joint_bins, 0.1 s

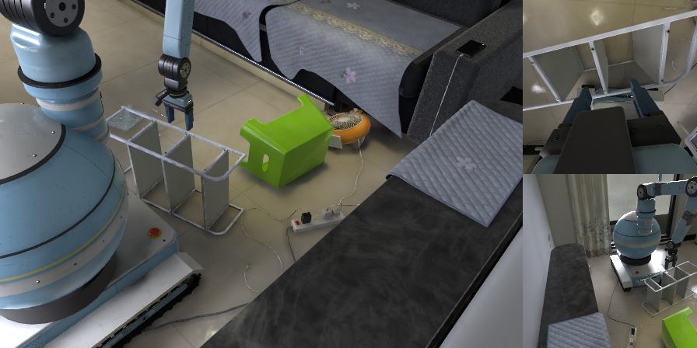R joints -14 75 -1 123 -4 -18 4, 547 86 432, -1 0 -100, 23 -97 0, 73. Camera -197 -981 1384, 55 49 -68, 69 -72 4

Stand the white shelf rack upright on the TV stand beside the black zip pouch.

124 135 129 122 131 128 129 198
